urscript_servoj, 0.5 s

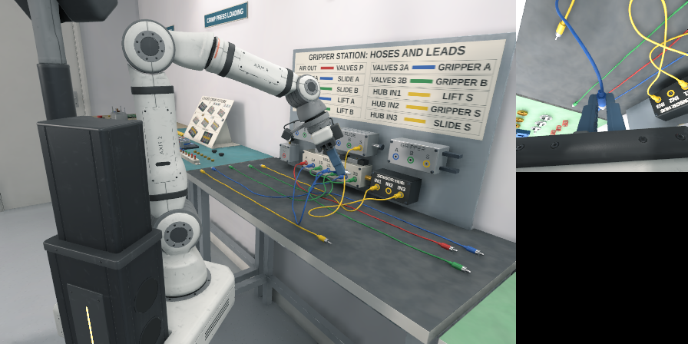R joints 49 -10 119 -22 48 46, 290 -358 175, 5 -49 -87, 99 12 0, 11. Torso joints 345. Base. Camera -528 -422 408, 90 32 -30, 34 -94 2
servoj([0.8513, -0.1713, 2.0787, -0.3911, 0.8361, 0.8070])
rq_move(230)
set_torso([0.345])
set_base([0.000, 0.000, 0.0000])

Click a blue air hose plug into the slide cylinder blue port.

servoj([0.6469, -0.0682, 1.9480, -0.2800, 0.8071, 0.5721])
rq_move(255)
set_base([0.000, 0.000, -0.0001])
